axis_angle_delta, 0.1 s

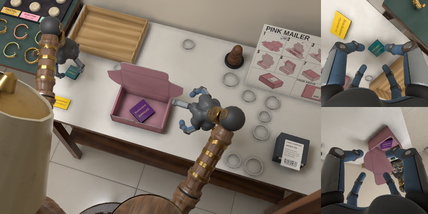R 620 -205 1013, 31 56 -77, -12 82 55, 93, tips 0 -57 179, 56 0 179, 0 57 179, -56 0 179. L 724 374 894, 0 0 -100, 18 98 0, 84, tips 0 52 179, 52 0 179, 0 -52 179, -52 0 179. Base. Camera 50 -285 2301, 39 13 -91, 30 -96 -1

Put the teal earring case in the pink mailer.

right position: 0.0 0.0 0.0; gripper: 9.3; index: 0.0 0.0 0.0; middle: 0.0 0.0 0.0; ring: 0.0 0.0 0.0
left position: 0.6 0.3 -3.3; rotation: 0.01 0.10 -1.00 0.5; gripper: 7.4; thumb: 0.0 -0.5 0.0; index: -0.5 0.0 0.0; middle: 0.0 0.5 0.0; ring: 0.5 0.0 0.0
base: 0.0 0.0 0.0
